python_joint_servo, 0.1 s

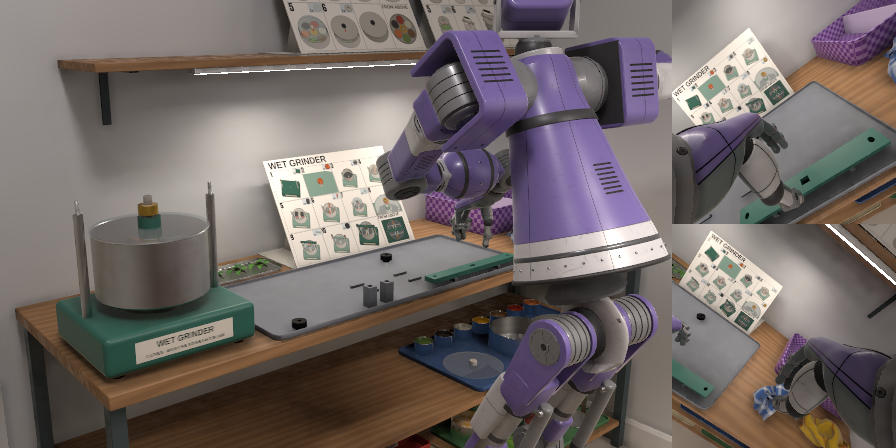R joints 98 106 -81 121 86 -50 9, 378 -423 292, 0 0 -100, 99 15 0, 16, tips 15 31 124, 23 62 126, 7 62 125, -10 40 66. L joints 73 -6 -95 91 17 -100 102, 377 -160 95, 0 0 -100, -99 -12 0, 64, tips 15 -7 124, 23 -86 125, 6 -86 125, -10 -40 66. Torso joints 480. Base. Camera -968 1081 610, 82 -51 -26, -53 -85 0
right.servo_j([1.715, 1.845, -1.422, 2.109, 1.496, -0.869, 0.160])
right.gripper.move(0.016)
right.move_thumb(0.015, 0.031, 0.124)
right.move_index(0.023, 0.062, 0.126)
right.move_middle(0.007, 0.062, 0.125)
right.move_ring(-0.010, 0.040, 0.066)
left.servo_j([1.273, -0.107, -1.654, 1.592, 0.301, -1.742, 1.782])
left.gripper.move(0.064)
left.move_thumb(0.015, -0.007, 0.124)
left.move_index(0.023, -0.086, 0.125)
left.move_middle(0.006, -0.086, 0.125)
left.move_ring(-0.010, -0.040, 0.066)
torso.move(0.480)
base.move(0.000, 0.000, 0.000)

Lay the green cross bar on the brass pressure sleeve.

left.servo_j([1.266, -0.106, -1.661, 1.582, 0.292, -1.729, 1.784])
left.gripper.move(0.061)
left.move_thumb(0.015, -0.010, 0.124)
left.move_index(0.023, -0.083, 0.125)
left.move_middle(0.006, -0.083, 0.125)
left.move_ring(-0.010, -0.040, 0.065)
